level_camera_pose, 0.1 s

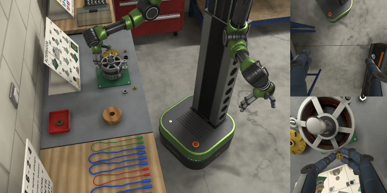R -308 1304 1399, -1 100 -6, -13 -6 -99, 8, tips 0 -13 144, 12 12 147, -12 11 146. L 492 1183 939, 0 100 0, 100 0 6, 126, tips 0 75 145, 12 -74 147, -12 -74 147. Base. Camera 1439, -2 76 65, 100 3 0
R423826600499600494487494401008t500500500i500500500m500500500 L623796485500600500600500506126t500500500i500500500m500500500 B500500500

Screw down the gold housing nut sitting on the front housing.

R423826600499600495468495405008t500499500i500501500m500501500
